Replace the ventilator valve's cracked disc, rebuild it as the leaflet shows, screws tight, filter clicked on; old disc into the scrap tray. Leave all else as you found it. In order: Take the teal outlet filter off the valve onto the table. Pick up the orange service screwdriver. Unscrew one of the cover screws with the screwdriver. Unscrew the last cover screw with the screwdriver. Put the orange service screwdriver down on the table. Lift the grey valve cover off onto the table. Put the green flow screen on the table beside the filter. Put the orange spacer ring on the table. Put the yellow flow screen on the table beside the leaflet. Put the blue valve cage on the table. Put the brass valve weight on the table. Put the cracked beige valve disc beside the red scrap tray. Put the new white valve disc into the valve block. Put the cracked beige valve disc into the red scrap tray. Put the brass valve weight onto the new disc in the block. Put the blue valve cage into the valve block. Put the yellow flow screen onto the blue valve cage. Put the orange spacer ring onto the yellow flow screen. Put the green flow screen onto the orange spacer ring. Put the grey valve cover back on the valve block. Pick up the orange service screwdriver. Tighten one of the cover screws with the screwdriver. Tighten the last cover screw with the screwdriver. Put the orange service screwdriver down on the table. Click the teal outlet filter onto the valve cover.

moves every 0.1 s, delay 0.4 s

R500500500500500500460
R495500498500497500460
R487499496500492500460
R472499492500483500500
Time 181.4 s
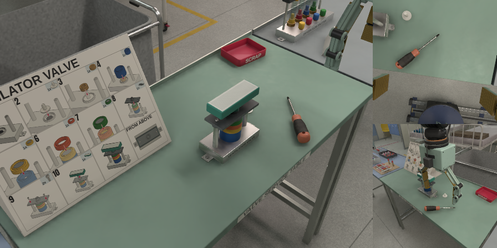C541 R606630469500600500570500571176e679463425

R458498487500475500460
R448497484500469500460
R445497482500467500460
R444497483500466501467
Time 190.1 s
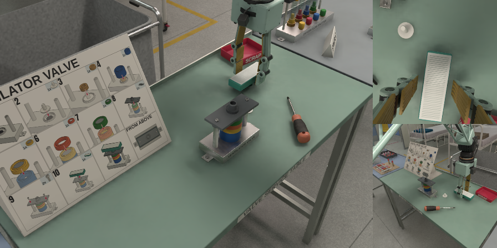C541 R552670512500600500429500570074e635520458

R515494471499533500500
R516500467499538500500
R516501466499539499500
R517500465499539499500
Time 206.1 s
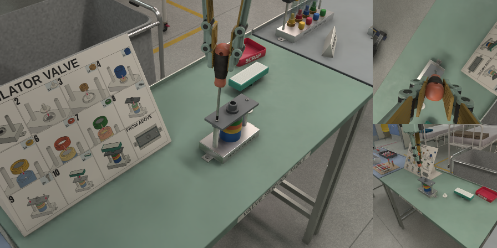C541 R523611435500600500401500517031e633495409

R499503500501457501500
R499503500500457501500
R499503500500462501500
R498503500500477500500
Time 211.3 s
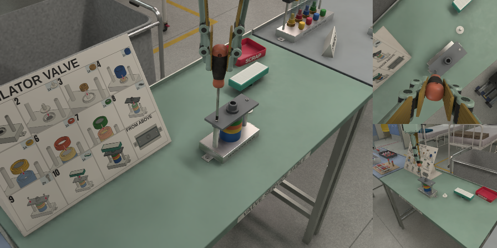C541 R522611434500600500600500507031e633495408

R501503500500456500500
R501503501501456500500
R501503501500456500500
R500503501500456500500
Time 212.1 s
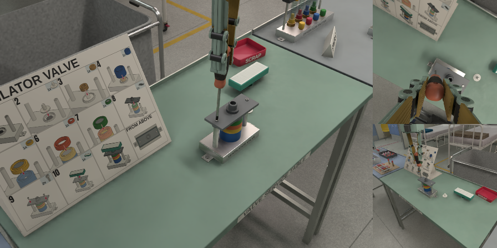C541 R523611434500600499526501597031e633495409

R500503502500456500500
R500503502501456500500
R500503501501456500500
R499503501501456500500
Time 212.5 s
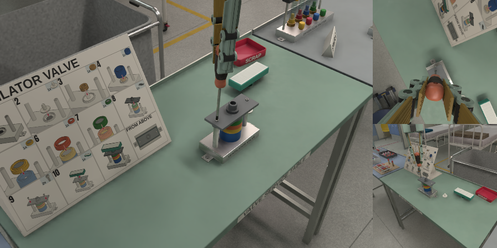C541 R523611434500600500464500593031e633494409

R499503502500456500500
R499503502500456500500
R499503502500456501500
R498503501501456500500
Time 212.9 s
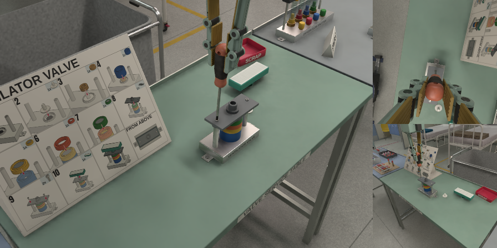C541 R523611435500600500417500556031e633494409

R498503500501456500500
R498503500501456500500
R499503500500456501500
R498503500500456500500
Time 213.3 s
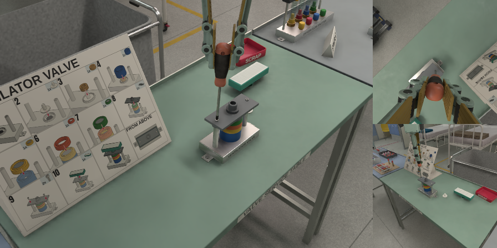C541 R523611436500600499400500497031e633495409

R498503500500456500500
R498503500500467500500
R500503500500483501500
hold
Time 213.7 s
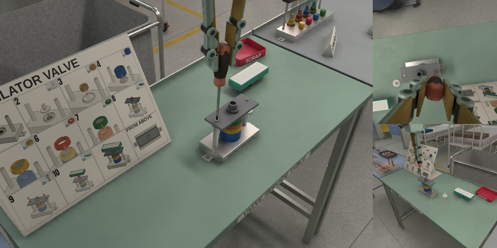C541 R522611436500600500421500439031e633495409

hold
R499502500
R499499500
R500495500500503500500
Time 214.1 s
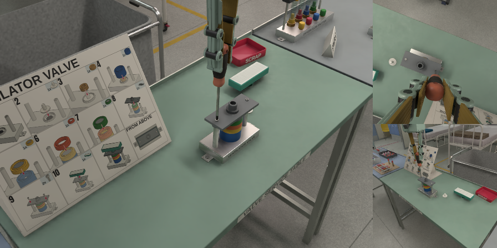C541 R522611436500600500449500414031e633496409

R500494500500517500500
R500496500500533501500
R500500499500541500500
R500500499500543500500
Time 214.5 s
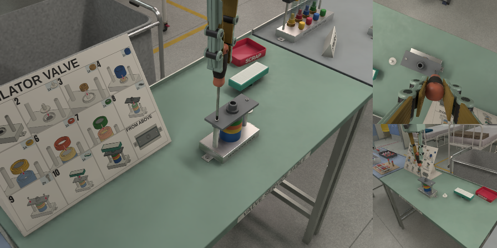C541 R521611436500600500449500414031e632496409

R500500500500543500500
R500499500500543500500
R500499500500543500500
R500500499500543500500
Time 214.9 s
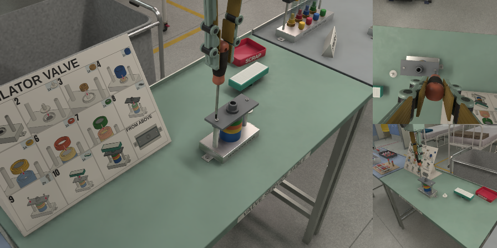C541 R522609436500600500416500446031e633495409

R500500499500543500500
R500500500500543500500
R500499500500543500500
R500500500500543500500
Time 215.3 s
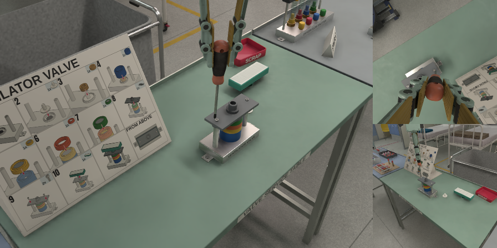C541 R521609436500600500400500506031e633495409

R500500499500543500500
R500500499500543500500
R500500500500543500500
R499499500499543500500
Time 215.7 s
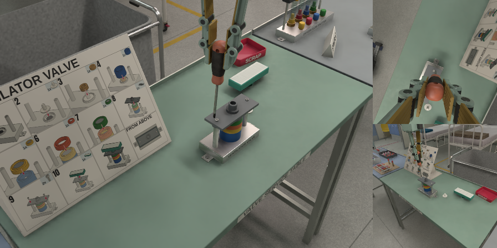C541 R521609435500600500422500563031e633495409

R499500500499543500500
R500500500500543500500
R500500499500543500500
R500499499500543500500
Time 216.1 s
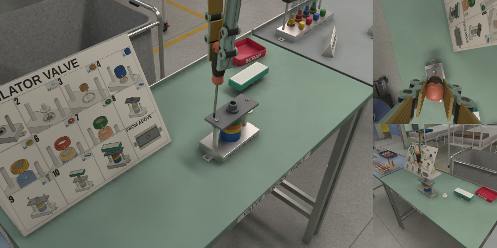C541 R521609435500600500473499596031e633495409

R500500500500543500500
R500500500500543500500
R500500500500543500500
R500499499500543500500
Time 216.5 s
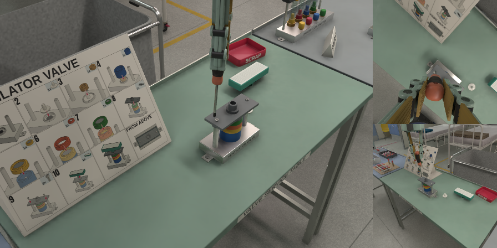C541 R521609435500600500534500594031e633495409

R500500499500543500500
R500500499500543500500
R500500500500542500500
R500499500500543500500
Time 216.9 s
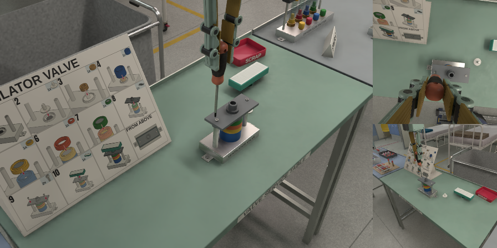C541 R521609435500600500583500556031e633495409

R499499500500543500500
R499500500500543500500
R500501500500542500500
R500504500500529501500
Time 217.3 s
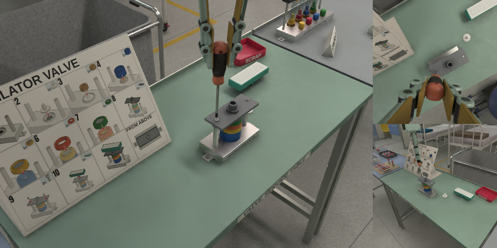C541 R521609435500600500600500498031e632495408

R500507500
R500506499500488500500
R500504499500470500500
R501503499500459500500
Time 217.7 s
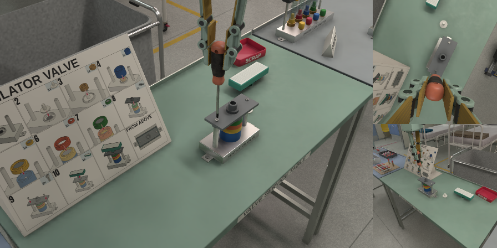C541 R521610435500600500581500442031e632496409

R501503499500456500500
R501503499500456500500
R501503499500456500500
R502503499500456500500
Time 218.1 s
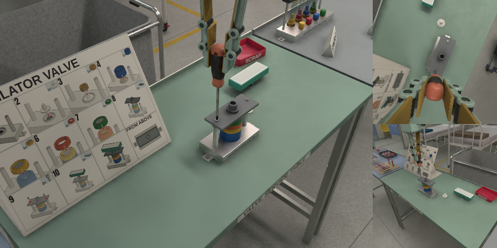C541 R521611434500600500592500461031e632496409

R501503500500456500500
R501503500500456500500
R501503500500456500500
R502503500501456500500
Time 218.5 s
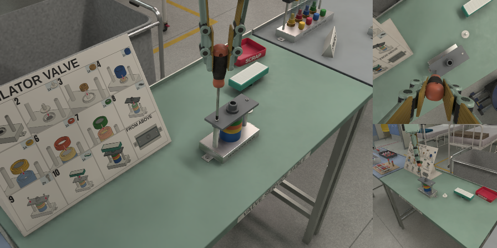C541 R522611434500600500598500522031e633495408

R501503500501456500500
R501503501500456500500
R501503502500456500500
R501503502500456500500
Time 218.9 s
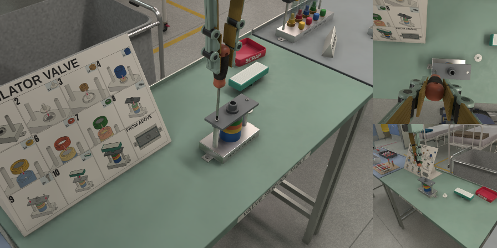C541 R522611434500600500567501575031e633494408

R500503501501456500500
R500503501501456500500
R500503501501456500500
R500503502500456500500
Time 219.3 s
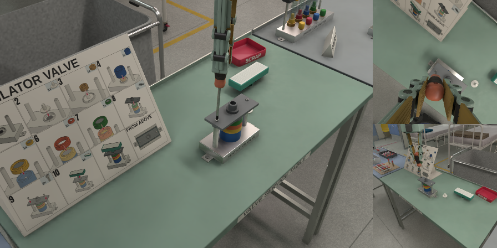C541 R523611434500600499510501599031e634494409

R500503502500456500500
R500503502500456500500
R500503501501456501500
R499503501501456500500
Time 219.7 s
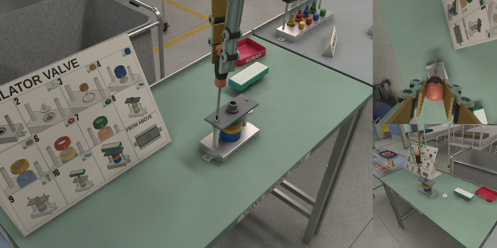C541 R523611435500600500451500587031e633495409

R499503501501456500500
R498503501500455500500
R498503501500455500500
R498503501500456500500
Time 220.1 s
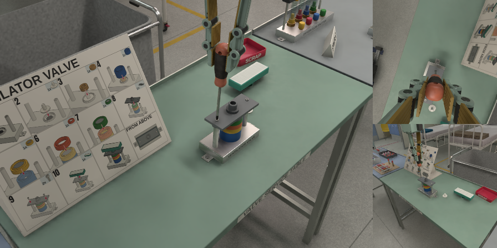C541 R523611435500600500409500542031e633494409

R499503501500456501500
R499503500500456501500
R499503500500456501500
R498503499501456500500
